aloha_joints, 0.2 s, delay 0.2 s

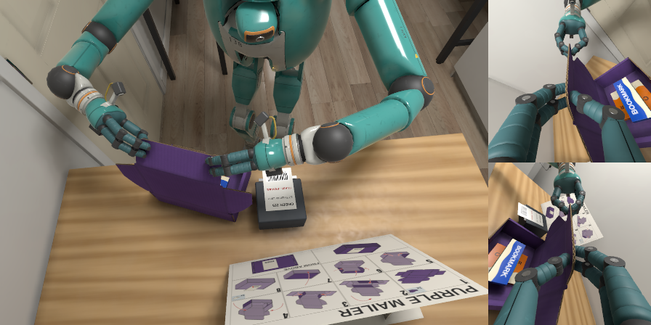R joints 55 49 -16 94 105 -55 -7, 589 -99 248, 34 90 -27, 62 1 79, 0, tips 0 -6 143, 12 10 145, -12 7 145. L joints 59 50 -24 95 107 -47 -6, 586 64 251, 33 -91 -25, -61 -1 -79, 0, tips 0 7 143, 12 -10 146, -12 -5 145. Torso joints 449. Base. Camera 809 240 789, -40 -20 -89, -30 95 -8
[1.026, 0.876, -0.425, 1.662, 1.869, -0.823, -0.105, 0.00, 0.000, 0.007, 0.143, 0.012, -0.010, 0.146, -0.012, -0.005, 0.145, 0.965, 0.851, -0.285, 1.639, 1.830, -0.956, -0.125, 0.00, 0.000, -0.006, 0.143, 0.012, 0.010, 0.145, -0.012, 0.007, 0.145, 0.449, 0.000, 0.000, 0.000]

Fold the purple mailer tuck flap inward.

[0.878, 0.811, -0.338, 1.745, 1.830, -0.729, -0.442, 0.00, 0.000, -0.010, 0.134, 0.012, 0.009, 0.137, -0.012, 0.006, 0.139, 0.823, 0.780, -0.203, 1.728, 1.797, -0.859, -0.457, 0.00, 0.000, 0.011, 0.133, 0.012, -0.008, 0.137, -0.012, -0.005, 0.139, 0.449, 0.000, 0.000, 0.000]
